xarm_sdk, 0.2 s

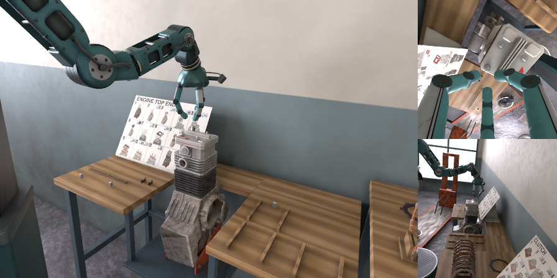R 347 -474 283, 0 0 -100, -64 77 0, 27, tips 0 -22 152, 19 11 152, -19 11 152. Base. Camera -464 -230 485, 89 -33 -32, -34 -94 4
arm.set_servo_cartesian([346.7, -474.0, 282.6, -179.7, 0.0, -140.5])
arm.set_gripper_position(156)
arm.move_thumb(0.0, -22.1, 152.2)
arm.move_index(18.7, 10.8, 152.0)
arm.move_middle(-19.0, 11.0, 152.2)
base.move(0.0, 0.0, 0.0)

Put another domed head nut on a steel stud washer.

arm.set_servo_cartesian([365.9, -449.5, 278.5, -179.7, 0.0, -135.5])
arm.set_gripper_position(158)
arm.move_thumb(0.0, -22.9, 152.2)
arm.move_index(19.7, 11.3, 152.0)
arm.move_middle(-18.9, 11.4, 152.2)
